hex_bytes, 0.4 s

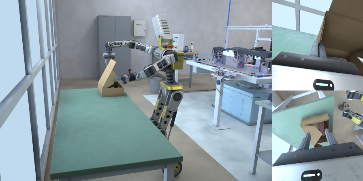R -260 344 2380, 7 94 -33, 97 2 26, 50. L -187 422 2061, -96 4 -27, -27 0 96, 3. Base. Camera 580, 0 25 97, 100 -2 0

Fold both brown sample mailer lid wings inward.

86586F9767D55458208CA800800800800800800F87800800800
